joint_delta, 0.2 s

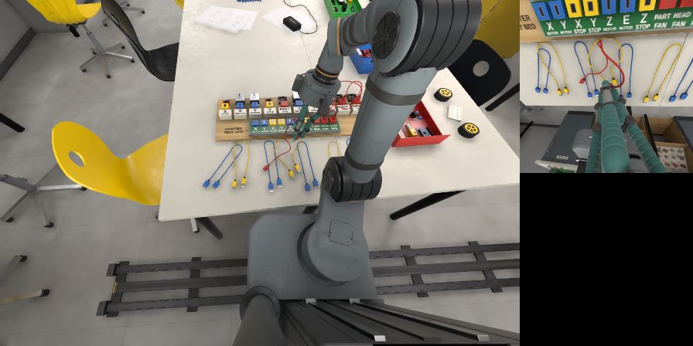R joints 17 -22 8 121 -6 71 -64, 441 37 138, -16 19 -97, 64 -72 -25, 15. Torso joints 635. Base. Head 0 63. Camera 3 169 699, 45 0 -89, 0 -100 0

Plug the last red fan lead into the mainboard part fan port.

R487521479501451461599486
